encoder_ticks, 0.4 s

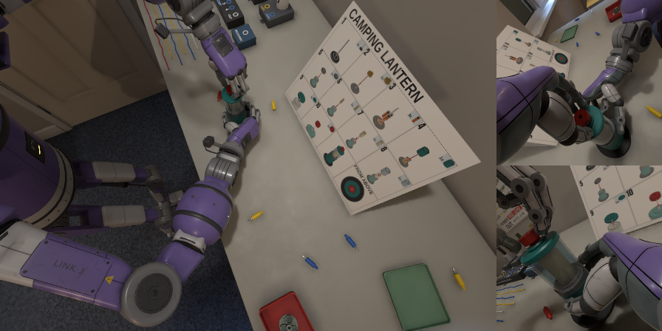R joints 69 45 -82 93 66 3 69, 522 -13 53, 0 93 -38, 100 0 0, 49, tips 16 15 124, 24 79 125, 7 79 125, -10 43 56. L joints 109 32 -92 93 92 -50 -8, 522 -6 157, 0 1 -100, -39 92 1, 31, tips 16 -24 125, 24 -69 125, 6 -69 125, -10 -40 63. Torso joints 468. Base. Camera 456 -400 681, 5 32 -94, 92 -37 -8
2837,2558,1114,3103,2796,2078,2835,49,16,15,124,24,79,125,7,79,125,-10,43,56,3284,2412,1001,3108,3093,1477,1962,31,16,-24,125,24,-69,125,6,-69,125,-10,-40,63,468,0,0,2048

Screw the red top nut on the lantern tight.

2838,2559,1117,3107,2796,2072,2834,34,16,44,117,23,65,123,6,65,121,-10,43,56,3236,2384,1060,3255,2654,1254,2701,27,15,-28,125,24,-67,125,6,-67,125,-10,-40,66,466,0,0,2048
